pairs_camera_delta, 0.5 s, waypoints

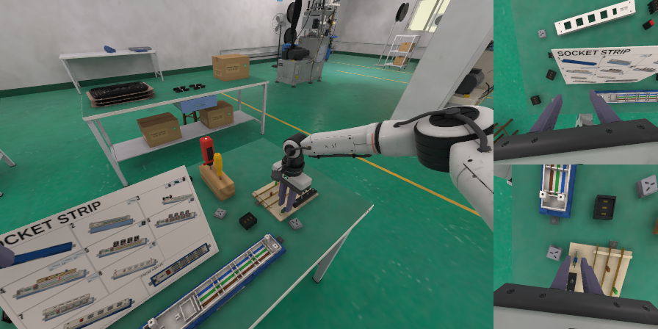R 144 153 679, 0 80 60, -60 -48 64, 25. L -398 157 253, -1 79 61, 72 -42 55, 68. Base. Camera 1386, 0 -79 -61

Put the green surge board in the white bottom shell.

R: position x=+1 y=+13 z=+10 rotation rx=-0.3 ry=+0.3 rz=-0.4 | L: position x=+0 y=+0 z=+0 | base forward=+0 left=+0 turn_left=+0.0
